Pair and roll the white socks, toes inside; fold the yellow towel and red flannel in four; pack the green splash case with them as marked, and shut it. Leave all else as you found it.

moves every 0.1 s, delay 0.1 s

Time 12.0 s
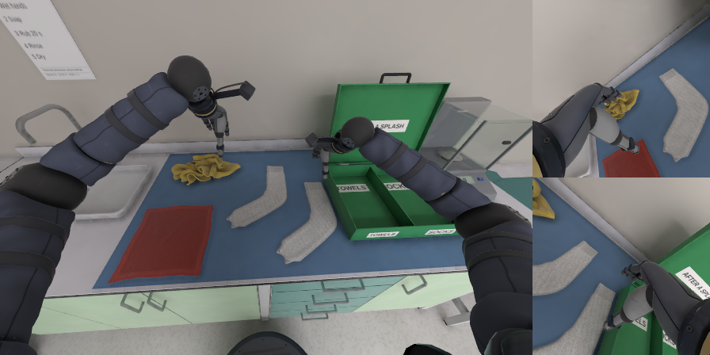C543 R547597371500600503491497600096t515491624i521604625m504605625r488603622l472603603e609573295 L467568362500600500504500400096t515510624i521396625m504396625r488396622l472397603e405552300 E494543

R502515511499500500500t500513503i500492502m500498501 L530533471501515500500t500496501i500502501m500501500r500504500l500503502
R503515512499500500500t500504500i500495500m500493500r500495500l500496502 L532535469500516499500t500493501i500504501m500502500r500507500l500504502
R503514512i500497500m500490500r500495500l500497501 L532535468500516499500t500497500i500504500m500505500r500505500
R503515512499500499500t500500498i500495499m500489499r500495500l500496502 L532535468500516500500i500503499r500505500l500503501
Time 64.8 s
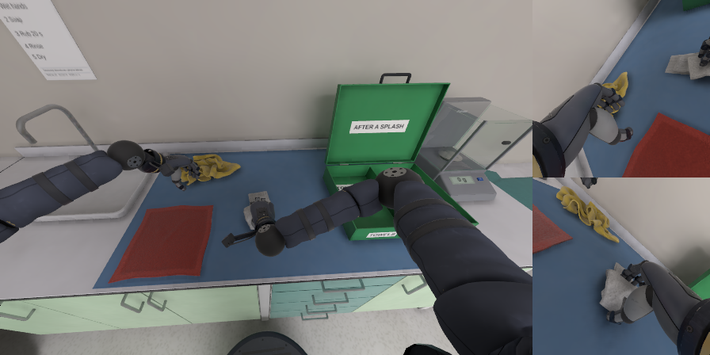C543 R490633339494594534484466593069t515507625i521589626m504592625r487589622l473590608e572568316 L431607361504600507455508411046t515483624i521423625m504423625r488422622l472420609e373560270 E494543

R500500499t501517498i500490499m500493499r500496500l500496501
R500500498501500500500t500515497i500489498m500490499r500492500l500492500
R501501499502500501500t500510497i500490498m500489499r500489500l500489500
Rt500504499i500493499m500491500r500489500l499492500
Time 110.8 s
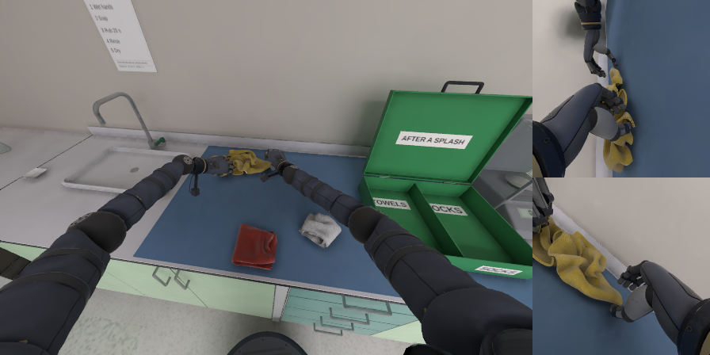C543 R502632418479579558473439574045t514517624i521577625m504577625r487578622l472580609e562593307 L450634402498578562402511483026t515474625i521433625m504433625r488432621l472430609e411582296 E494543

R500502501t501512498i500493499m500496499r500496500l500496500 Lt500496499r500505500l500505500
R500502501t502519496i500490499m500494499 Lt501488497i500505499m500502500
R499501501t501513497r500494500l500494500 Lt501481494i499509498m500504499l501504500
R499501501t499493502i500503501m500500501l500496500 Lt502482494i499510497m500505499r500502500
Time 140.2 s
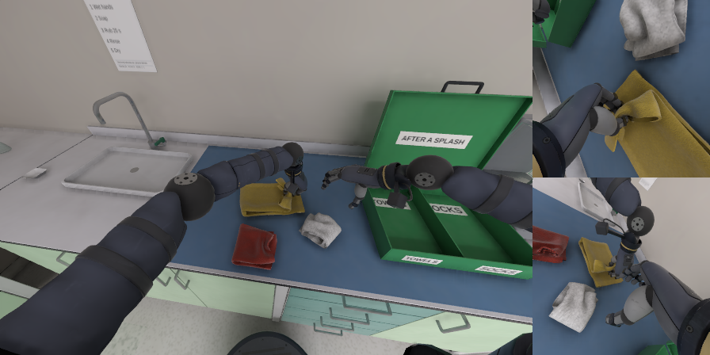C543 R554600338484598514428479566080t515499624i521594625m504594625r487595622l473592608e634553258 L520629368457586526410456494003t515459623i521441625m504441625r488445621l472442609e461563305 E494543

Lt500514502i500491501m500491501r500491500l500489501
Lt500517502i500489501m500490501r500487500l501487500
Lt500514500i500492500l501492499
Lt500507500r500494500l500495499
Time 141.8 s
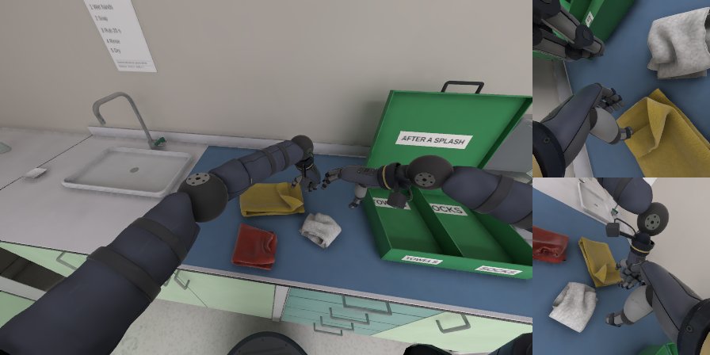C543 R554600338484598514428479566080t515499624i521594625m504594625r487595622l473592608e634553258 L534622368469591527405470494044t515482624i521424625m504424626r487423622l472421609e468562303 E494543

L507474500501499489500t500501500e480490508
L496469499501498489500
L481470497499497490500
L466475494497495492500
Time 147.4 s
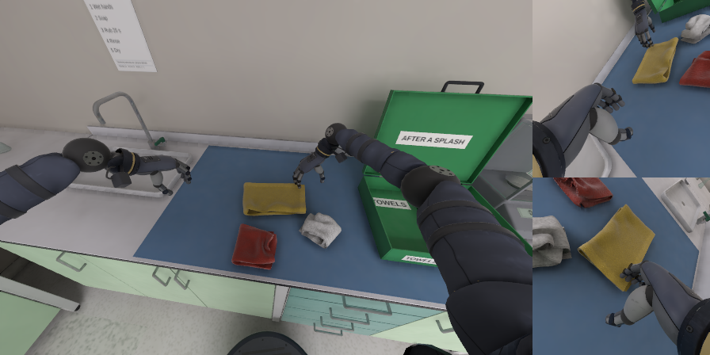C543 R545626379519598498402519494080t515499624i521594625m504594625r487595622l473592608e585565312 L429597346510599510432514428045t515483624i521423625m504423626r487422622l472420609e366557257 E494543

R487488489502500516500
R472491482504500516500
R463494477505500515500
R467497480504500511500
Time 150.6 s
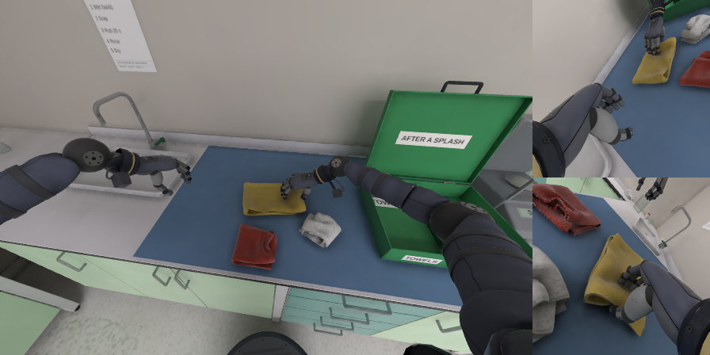C543 R526635365480598508402479504045t515516624i521575625m504577625r487576622l472579609e601578299 L429597346510599510432514428045t515483624i521423625m504423626r487422622l472420609e366557257 E494543

R497504500500499503500t501523495i500491498m500496499r500497500
R496503500500499503500t502522495i500490498m500495499r500497500l500498500
R497502500500500504500i499490499m500495500r500496500l500497500
R498502500500500504500t501510498i499491499m500495500r500496500l500496500
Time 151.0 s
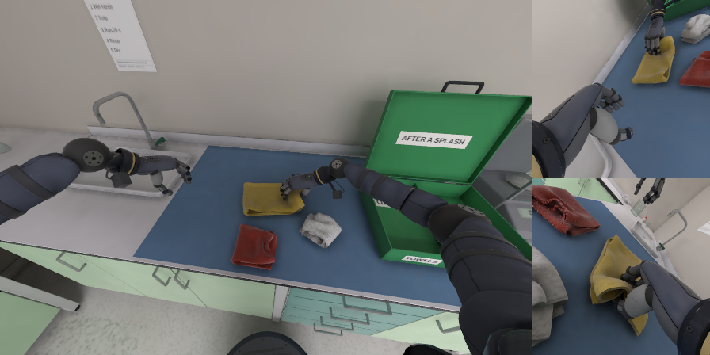C543 R524635365475596508403475503021t516535621i521570624m504572624r487571622l472574609e601580298 L429597345510599510432514428045t515483624i521423625m504423626r487422622l472420609e366557257 E494543

R498502500500500503500i500491499r500496500l500496500
R498502500500500503500t500509498i500490498m500495499r500496500l500496500
R498502500t501510497i500490498m500495499r500496500l500496500
R498502500499500501500i500490498m500495499
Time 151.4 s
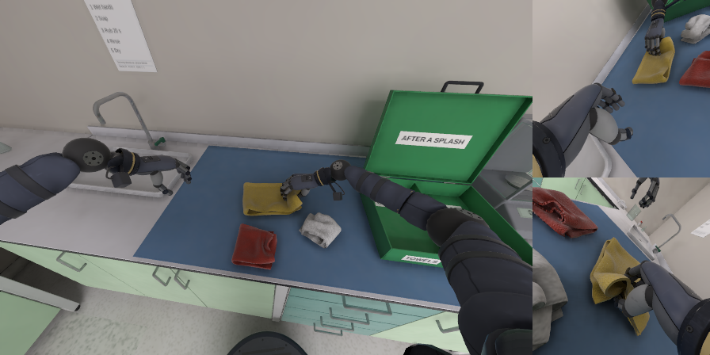C543 R524635365470595508405470503017t516537621i521567625m504569624r487567622l472569609e601582297 L429597346510599510432514428045t515483624i521423625m504423626r487422622l472420609e366557257 E494543

Rt501511497r500497500l500497500
Ri499490497m500496499
Ri499490497m500496499r500497500
Rt501512496i499489497m500495499l500499500
hold
Rl500499500
hold
Rt501513496r500498499
Ri500489497
Rl500499500
Rm500495499
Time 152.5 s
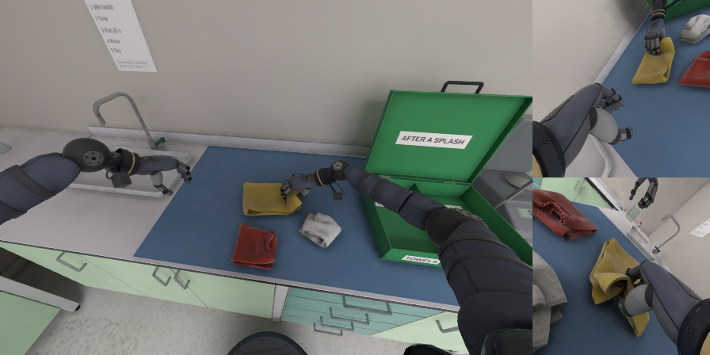C543 R523635365469595508405469504015t516537622i521566625m504567624r487563622l472564609e600582298 L429597346510599510432514428045t515483624i521423625m504423626r487422622l472420609e366557257 E494543

R499499500
R498494500
R496486500i500488497r500498500
R495479500t501513495e503488503
R495475500m500495498r500498500l500499500e504486503
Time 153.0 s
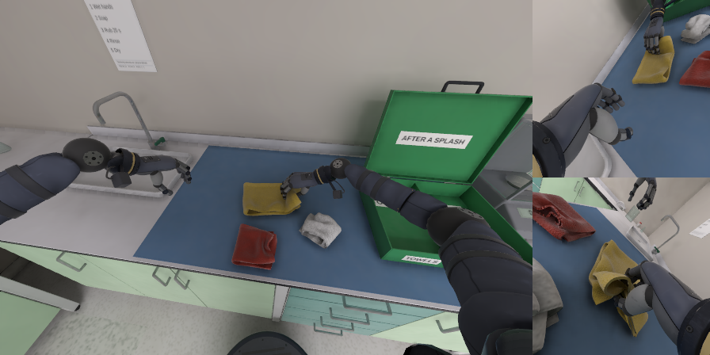C543 R522632365469595508405469504014t516537622i521566625m504566625r487563622l472563609e601581298 L429597345510599510432514428045t515483624i521423625m504423626r487422622l472420609e366557257 E494543

R495474500e503488503
R496481500e502492502
R498488500
R500494500t501514495
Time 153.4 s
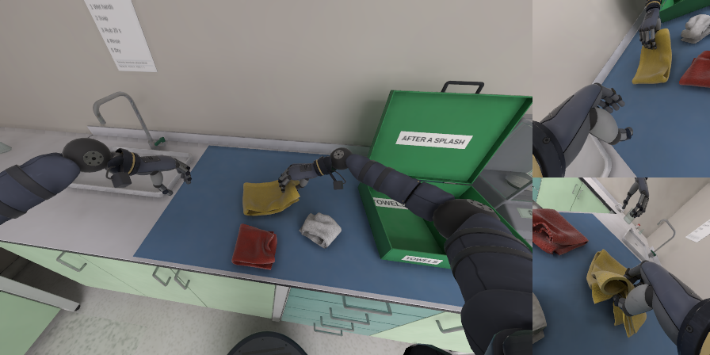C543 R520622365470595508405469504013t516537622i521566625m504565625r487562622l472563609e602576299 L429597346510599510432514428045t515483624i521423625m504423626r487422622l472420609e366557257 E494543

hold
Ri499488497r501498500
hold
Rm501495499
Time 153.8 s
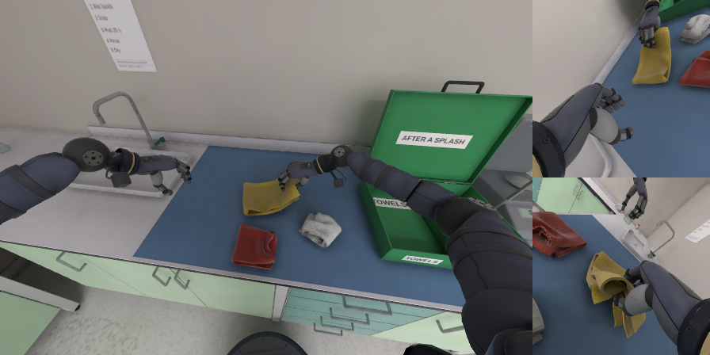C543 R520620365470595508405469504013t516537622i521566625m504565625r487561622l472562609e602575299 L429597346510599510432514428045t515483624i521423625m504423626r487422622l472420609e366557257 E494543

Rl500499500
hold
Ri500487496m500495498r500498499
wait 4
R500499500
R499496499
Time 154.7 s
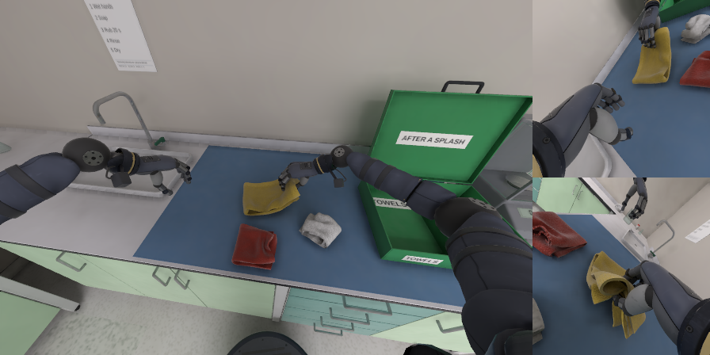C543 R520621365469595508405469504013t516537622i521565625m504564625r488561622l472562609e602575299 L429597346510599510432514428045t515483624i521423625m504423626r487422622l472420609e366557257 E494543

R497490498501502500500
R493480495501504500500
R489468492500506500500
R489460492500508500500
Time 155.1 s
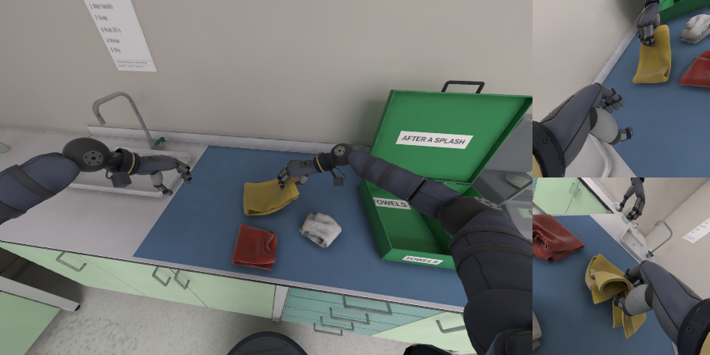C543 R519616364470595509405469506013t516537622i521565625m504564625r488560622l472562609e604573299 L429597345510599510432514428045t515483624i521423625m504423626r487422622l472420609e366557257 E494543

R493457494499510500500e510474499
R502456498498510499500
R512454502497511498500t502515494
R520453505496512497500
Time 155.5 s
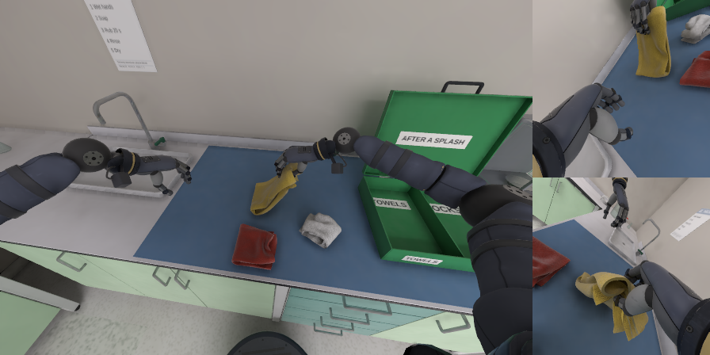C543 R516598362472595512406470519013t515537622i521565625m504565625r488561622l472562609e608563298 L429597346510599510432514428045t515483624i521423625m504423626r487422622l472420609e366557257 E494543

R523453507495513496500
R528457506495515497500e510472493
R533462505496517498500
R541468503498519498500
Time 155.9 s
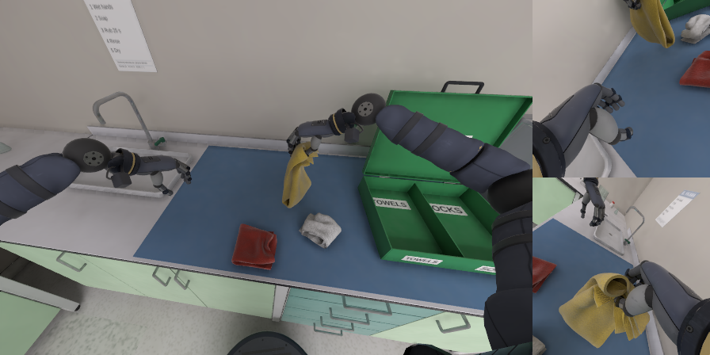C543 R527578364479597510411477540013t513536622i521564625m504564625r488561622l472562609e612552295 L429597345510599510432514428045t515483624i521423625m504423626r487422622l472420609e366557257 E494543

R548474502499522499500
R553478501500524500500
R554480500500524500500
R553482500500524500500
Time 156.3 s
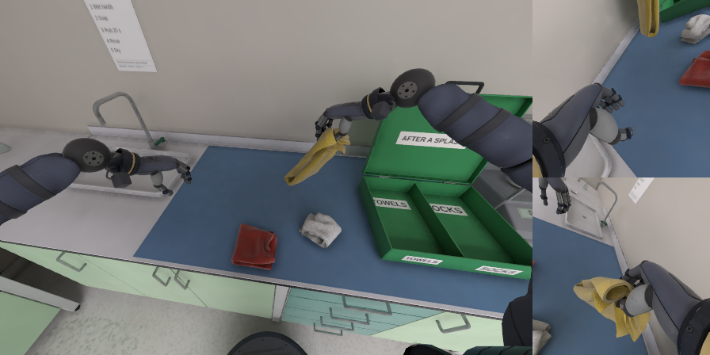C543 R547566366484598514428479566013t511536622i521563625m504564625r488561622l472562609e621546285 L429597346510599510432514428045t515483624i521423625m504423626r487422622l472420609e366557257 E494543

R553485501500524500500
R554490501499522499500t506516495e513495475
R555495501500521499500
R555498501500521500500m500495499l501499500
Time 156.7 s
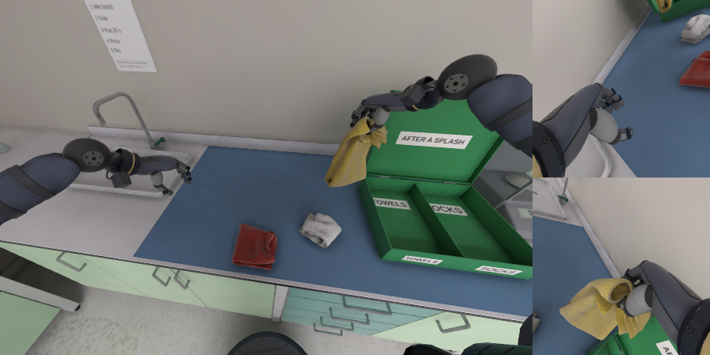C543 R571560366490598518456479587013t510536622i521563625m504564625r488561622l472562609e628545273 L429597346510599510432514428045t515483624i521423625m504423626r487422622l472420609e366557257 E494543

R555500501500520500500
R555500501500520499500t508517494m500494498r500497500
R555499501500520499500i499489497l500499500
R553500502500519500500
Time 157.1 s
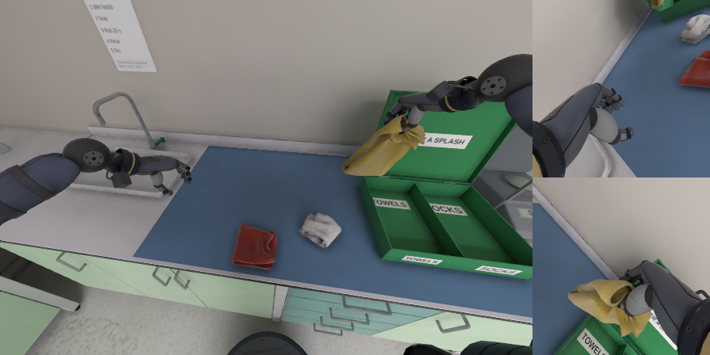C543 R596560367496598521485479597012t509536623i521562625m504564625r487561622l473561609e632546265 L429597346510599510432514428045t515483624i521423625m504423626r487422622l472420609e366557257 E494543

R551503502500518500500t508518494r500497499
R544508503500515499500
R534515505500510499500m500494498r500496499
R525521506
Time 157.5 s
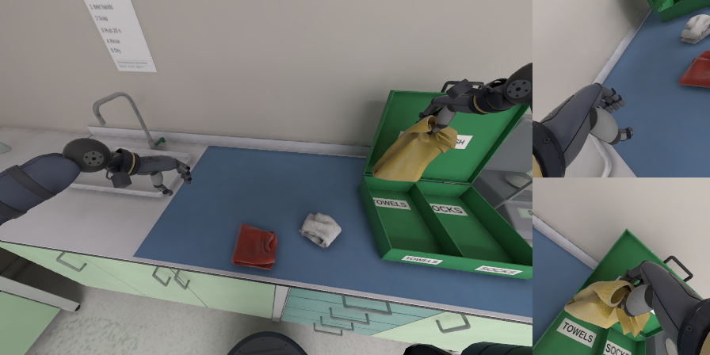C543 R620562368502598521512479597012t507536623i521561625m504564625r487561623l473560609e633547260 L429597346510599510432514428045t515483624i521423625m504423626r487422622l472420609e366557257 E494543

R519525507500502500500
R514522506t509519494l500499500
R509515504
R505508502
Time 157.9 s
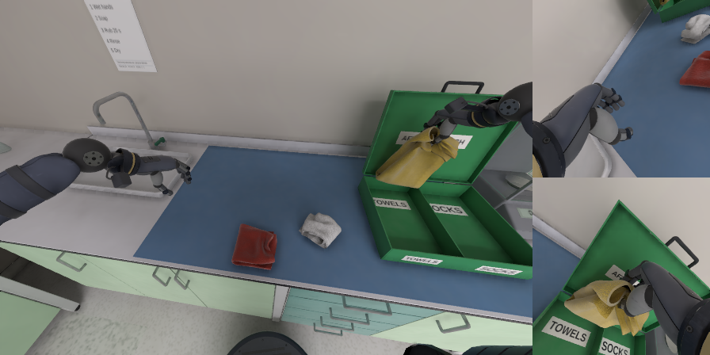C543 R627571370503598520514479597012t507535623i521561625m504564625r487560623l473560609e633549260 L429597345510599510432514428045t515483624i521423625m504423626r487422622l472420609e366557257 E494543

R501503501i500490497
Rm500494498
hold
Rm501493498
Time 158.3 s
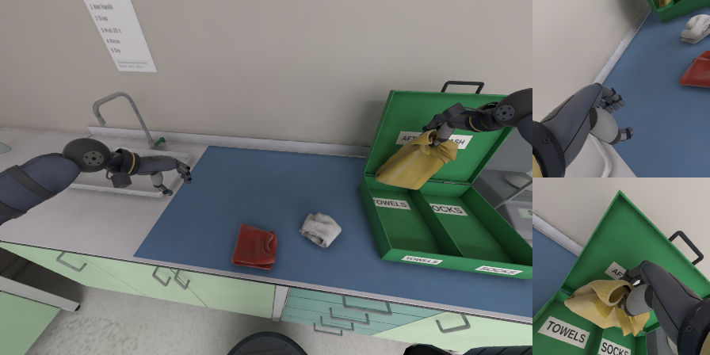C543 R629574371503598521514479597012t508536623i522561625m504564625r487560623l473559609e633549260 L429597346510599510432514428045t515483624i521423625m504423626r487422622l472420609e366557257 E494543

Ri498489496
hold
hold
Rt509520493
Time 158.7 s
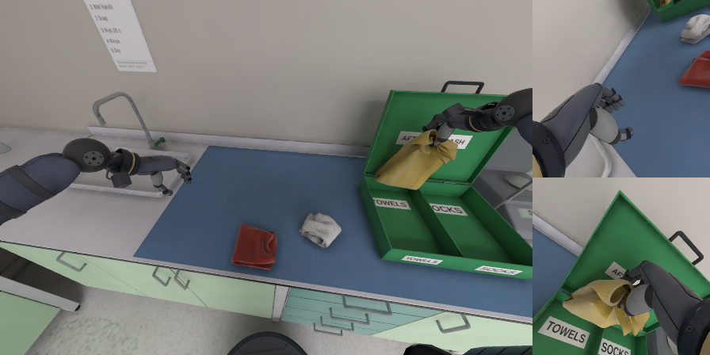C543 R628574371503598521514479597012t508535623i521560625m504563625r487560623l473559609e633549260 L429597346510599510432514428045t515483624i521423625m504423626r487422622l472420609e366557257 E494543

hold
hold
hold
hold
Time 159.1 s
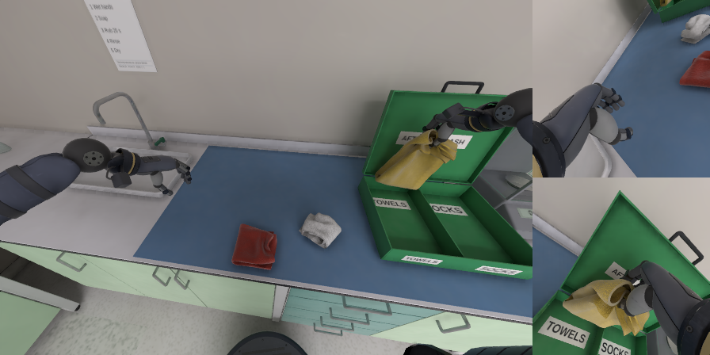C543 R628574371503598521514479597012t508535623i521560625m504563625r487560623l473559609e633549260 L429597346510599510432514428045t515483624i521423625m504423626r487422622l472420609e366557257 E494543

hold
hold
hold
hold
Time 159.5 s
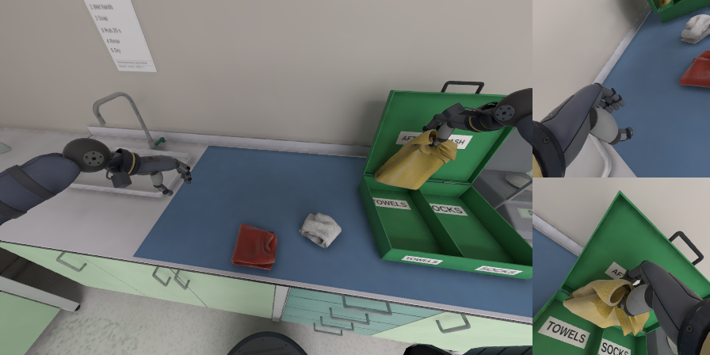C543 R628574371503598521514479597012t508535623i521560625m504563625r487560623l473559609e633549260 L429597346510599510432514428045t515483624i521423625m504423626r487422622l472420609e366557257 E494543

hold
hold
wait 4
R497502500
R493505500
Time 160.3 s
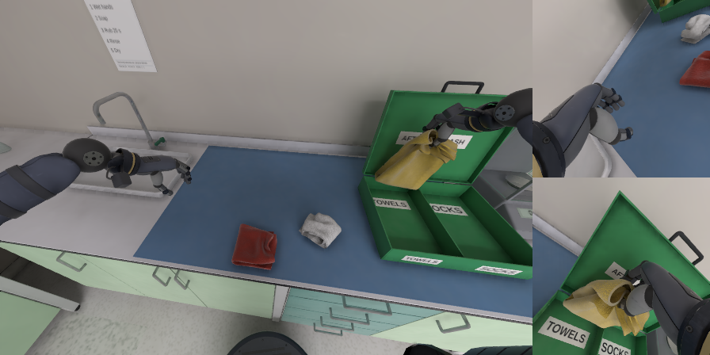C543 R628574371503598521514479597012t508535623i521560625m504563625r487560623l473559609e633549260 L429597346510599510432514428045t515483624i521423625m504423626r487422622l472420609e366557257 E494543

R491512499
R491519498
R494525495
R496528492
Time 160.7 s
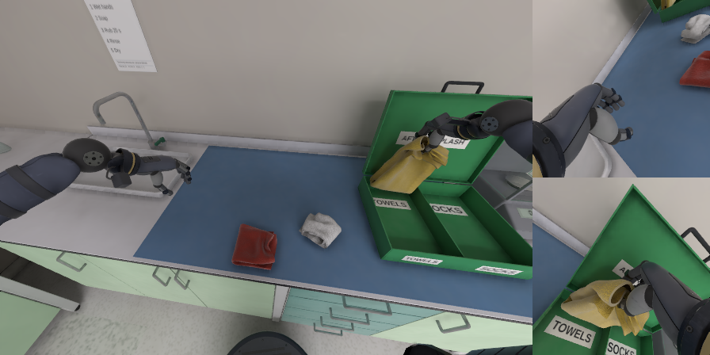C543 R625580371503598521514479597012t508535623i521560625m504563625r487560623l473559609e634550259 L429597345510599510432514428045t515483624i521423625m504423626r487422622l472420609e366557257 E494543

R498528488
R498527484
R497524479
R496523475
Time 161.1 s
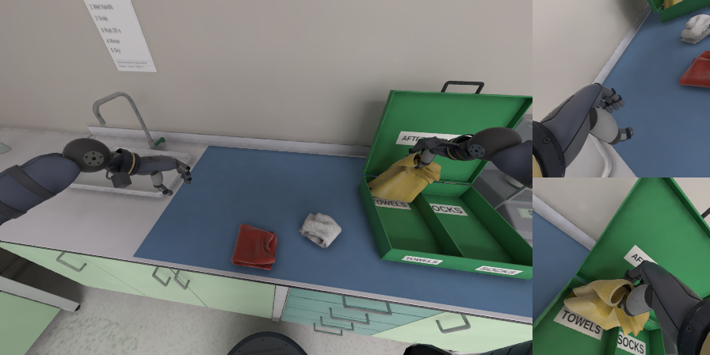C543 R623593365503598521514479597012t508535623i521560625m505563625r487560623l473559609e635551253 L429597345510599510432514428045t515483624i521423625m504423626r487422622l472420609e366557257 E494543

R496522472
R496522471
R496522471e502501476 Le501500500
R496522471
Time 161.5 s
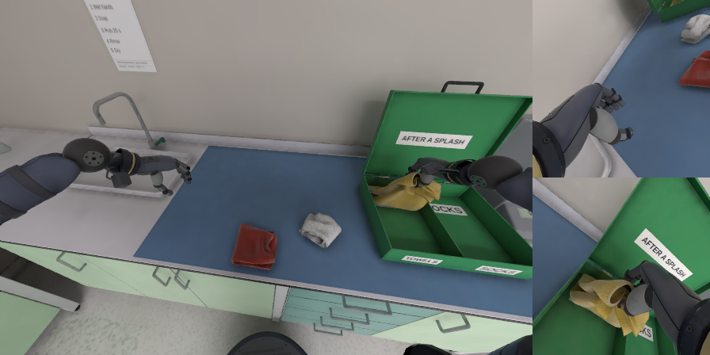C543 R622603353503598521514479597012t508535623i521560625m505563625r487560623l473559609e636550243 L429597346510599510432514428045t515483624i521423625m504423626r487422622l472420609e366557257 E494543

R495523472
R496524472
R496523473499500500500
R496521475
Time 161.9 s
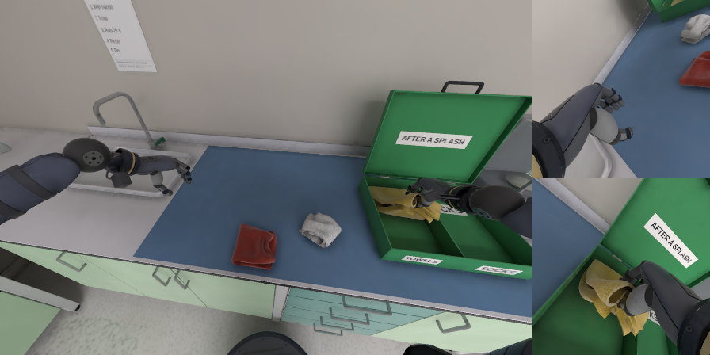C543 R620613340503598521514479597012t508535623i521560625m505563625r487560623l473559609e637549233 L429597346510599510432514428045t515483624i521423625m504423626r487422622l472420609e366557257 E494543

R497519480
R498517484499500500500
R498516486498500501500
R498515486
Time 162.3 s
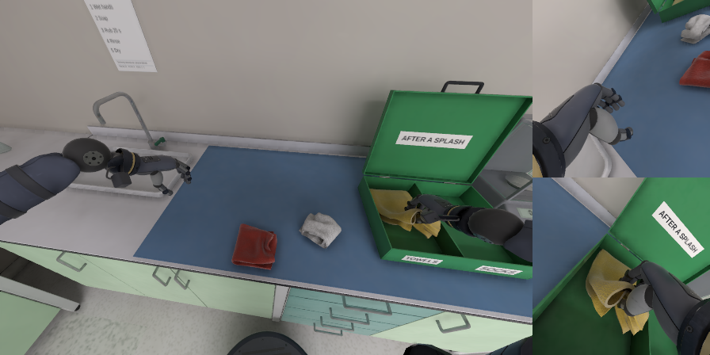C543 R619621332503598519514480597012t508535623i521560625m505563625r487560623l473559609e636549228 L429597346510599510432514428045t515483624i521423625m504423626r487422622l472420609e366557257 E494543

R498514486498501500500
R498513488r501496499
R499510491499500500500
R499506494
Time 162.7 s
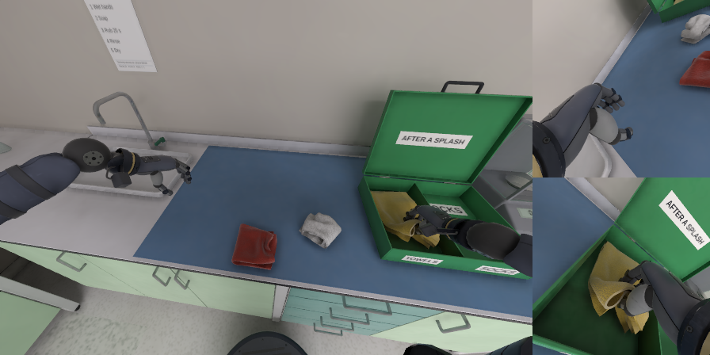C543 R618627326502598517514482597012t508535623i521560625m505563625r487560623l473559609e636549225 L429597346510599510432514428045t515483624i521423625m504423626r487422622l472420609e366557257 E494543

R500503497r500497499
hold
R500500500l500499500
hold
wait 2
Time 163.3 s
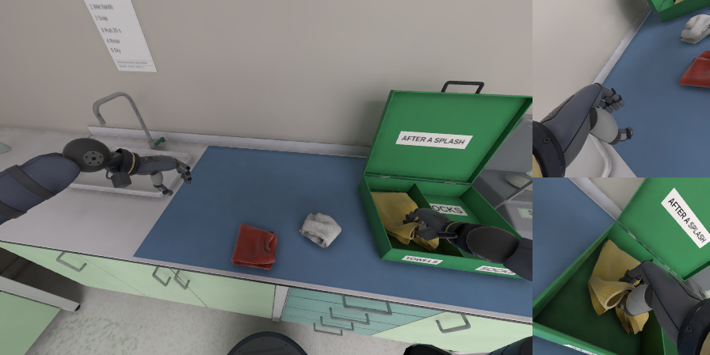C543 R618628325502598517514483597012t508535623i521560625m505563625r487559623l473558609e636549225 L429597346510599510432514428045t515483624i521423625m504423626r487422622l472420609e366557257 E494543

R500500499t509519494i500490497
Rt508517495i500491497m500495498
R500500498499500500500t508516495i499492497
R500500498t508511497i499494498m500496499r500499499l500502500
R500500498t507501500i499500500m499500500r500503499l500506500
R500500498499501500500t507492501i500506500m499504500r500508499l501508500
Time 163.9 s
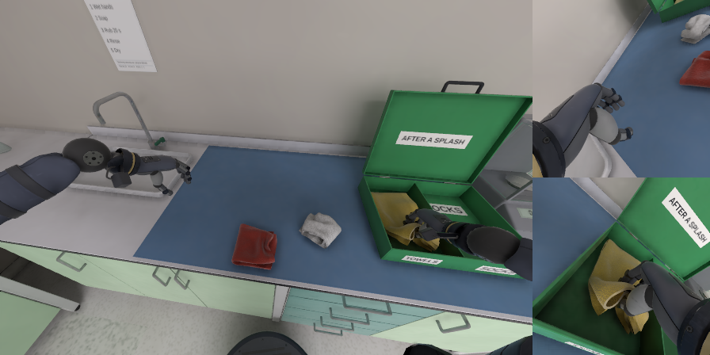C543 R618628325502599516514483598013t508534623i521561625m505563625r487559623l473558609e636549224 L429597346510599510432514428045t515483624i521423625m504423626r487422622l472420609e366557257 E494543

R499500498t506495501i500504500m500502500r501506499l500507500
R499499498499500500500t504489500i500510500m500508500r501510500l500509500
R500499498t503495500i500505500m500503500r500503500l499505500
R500499498499500500500t502488500i500510500m500509500r500509500l500510500
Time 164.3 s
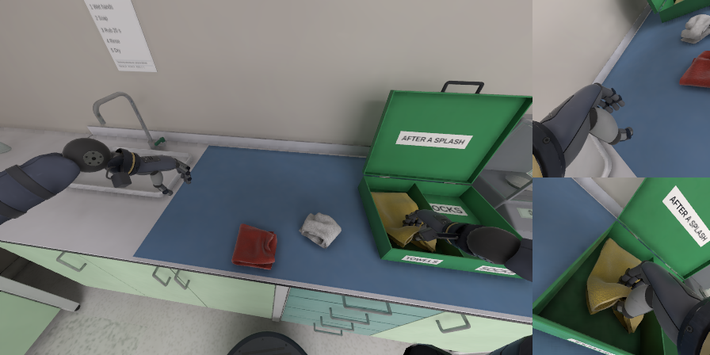C543 R617628324502599515514485598027t515526625i521568626m504567626r488568622l473568609e636548224 L429597346510599510432514428045t515483624i521423625m504423626r487422622l472420609e366557257 E494543

R499497498499500501500t500498500i500502500m500503500r500503500l500504500e500501496
R499490497498500501500t499494500i500506500m500508500r500508500l500509500
R499482497498500500500t499499500i500502500m500503500r500503500l500504500
R498474496498498500500t499495500i500506500m500506500r500507500l500507500
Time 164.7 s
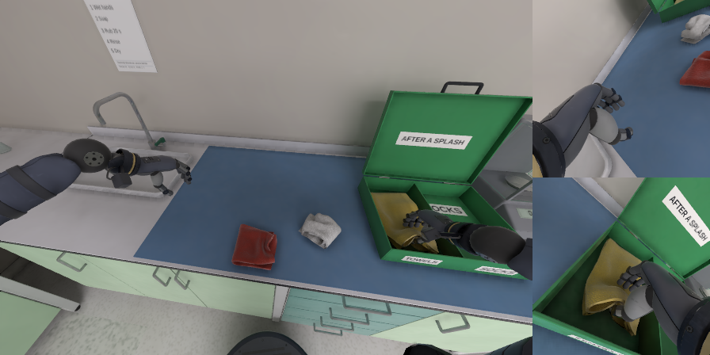C543 R617627323501599513515487598042t516518625i521575626m504575626r488575622l472577610e635548223 L429597346510599510432514428045t515483624i521423625m504423626r487422622l472420609e366557257 E494543

R495466496499496500500t499498500i500502500m500502500r500503500l500502500
R492460497500493500500t499494500i500506500m500506500r500506500l500505499
R490459497501491500500t500497500i500503500m500503500r500502500l500502499e495491486
R491468498502492500500t500496500i500504500m500504500r500504500l500504500e496495488
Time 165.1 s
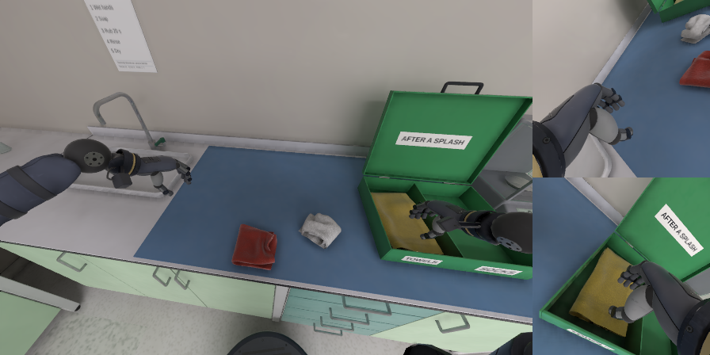C543 R615613321501599512509488599052t515514625i521580626m504580626r488581622l472583610e634544217 L429597346510599510432514428045t515483624i521423625m504423626r487422622l472420609e366557257 E494543

R494479499501495500500e498499493
R497490500501497501500e499498497
R499498500
R500500500500500500500
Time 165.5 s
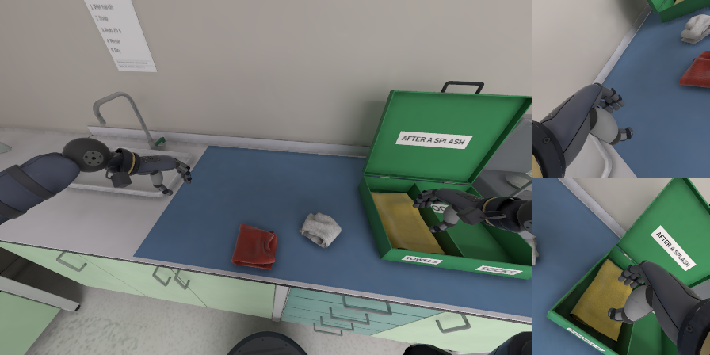C543 R612602321500599514500486599059t515510625i521584626m504584626r488585622l472587609e633542214 L429597346510599510432514428045t515483624i521423625m504423626r487422622l472420609e366557257 E494543

hold
hold
R491500500500497500500t500499500i500501500m500501500l500501500
R479499499500492500500t500498500i500502500m500502500r500502500l500502500
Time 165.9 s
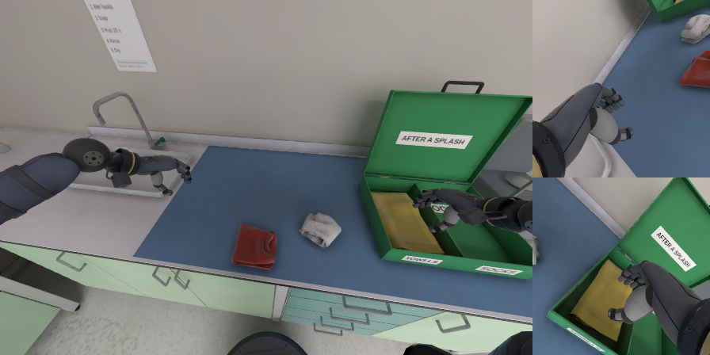C543 R612602320500599514500486599059t515510625i521584626m504584626r488585622l472587610e633541214 L429597346510599510432514428045t515483624i521423625m504423626r487422622l472420609e366557257 E494543

R463498499500486500500
R449497499500480500500t500497500i500503500m500503500r500503500l500502499
R441496498500477500500
R439497498500476500500t500497500i500503500m500503500r500503500l500503499e506509526
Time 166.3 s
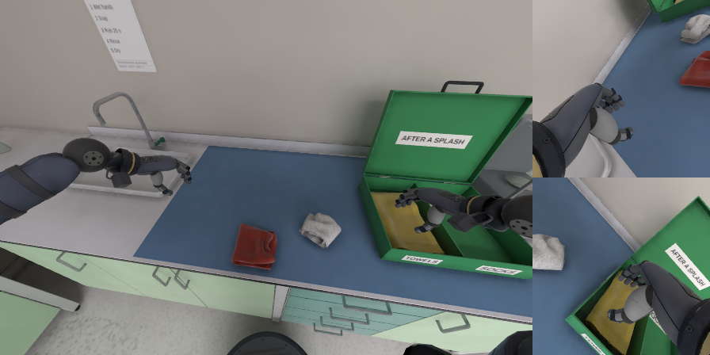C543 R597601320497599514480486597063t515508625i521586626m504586626r488587622l472589609e634541218 L429597346510599510432514428045t515483624i521423625m504423626r487422622l472420609e366557257 E494543

R438498498500476501500r500502500l500504499e506513533
R438499498500476501500t500498500i500502500m500502500r500502500l500504499
R439503496500476500500
R438507494500476500500t500498500m500501500r500501500l500502499
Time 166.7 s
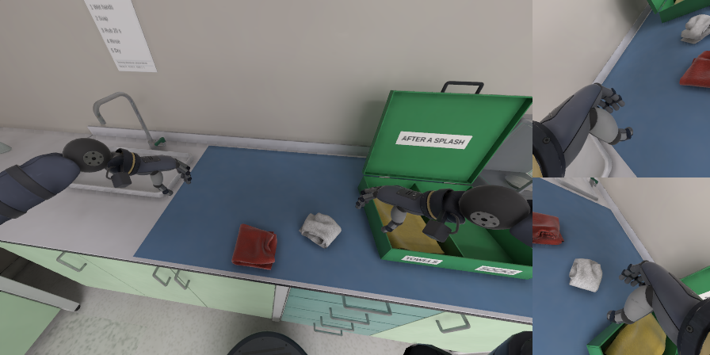C543 R570600319492599512446486583069t515505625i521589626m504589626r487590622l473591609e636546232 L429597346510599510432514428045t515483624i521423625m504423626r487422622l472420609e366557257 E494543

R438510493500476500500
R438512493500476501500i499501500m500501500r500501500
R438513492500477501500
R439514492500477500500t500499500i500502500m500501500r500501500
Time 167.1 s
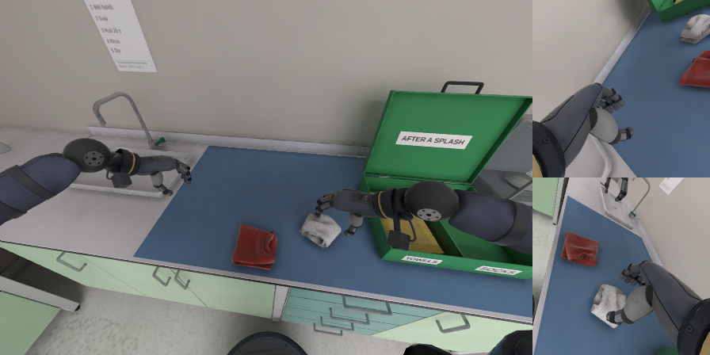C543 R542605316489599508420486558071t515504625i521590626m504590626r487591622l473590609e634553256 L429597346510599510432514428045t515483624i521423625m504423626r487422622l472420609e366557257 E494543

R440516494500478500500i500501500e469521562
R442518496500480500500
R447520498500483499500
R454522499500486499500
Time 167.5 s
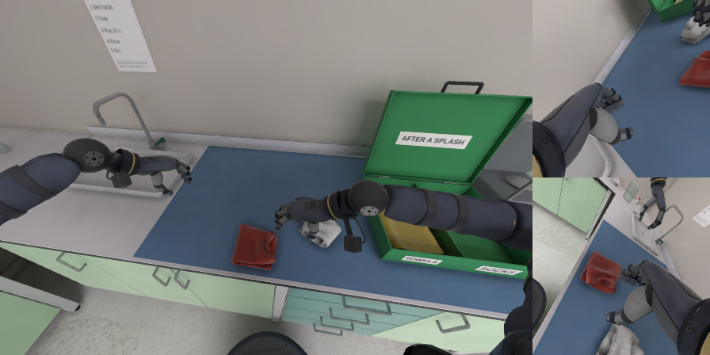C543 R516612313487599504405487529073t515503625i521591626m504591626r487591622l473590609e621563283 L429597346509599510432514428045t515483624i521423625m504423626r487422622l472420609e366557257 E494543

R466517500500490499500
R479511500500494500500
R490505500500497500500
hold
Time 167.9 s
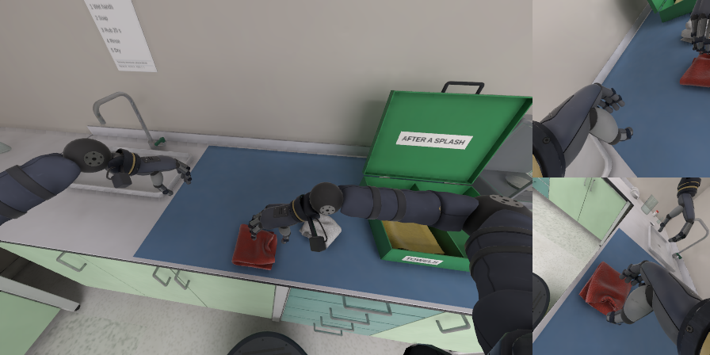C543 R500620313489599501401489512073t515503625i521591626m504591626r487591622l473590609e607571297 L429597345510599510432514428045t515483624i521423625m504423626r487422622l472420609e366557257 E494543

hold
hold
R500508500t500499500m500501500r500501500l499504499
R499517499i500501500
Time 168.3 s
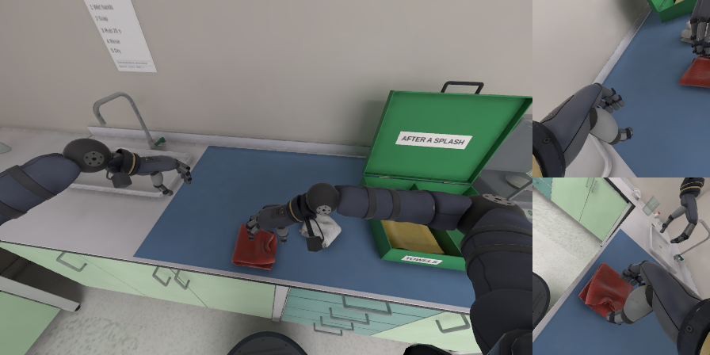C543 R499620313489599501401489512073t515503625i521591626m504591626r487591622l473590609e607571297 L429597346510599510432514428045t515483624i521423625m504423626r487422622l472420609e366557257 E494543

R499525499r500501500
R499530499e497511499
R500527499m500501500l500501500
R500519500
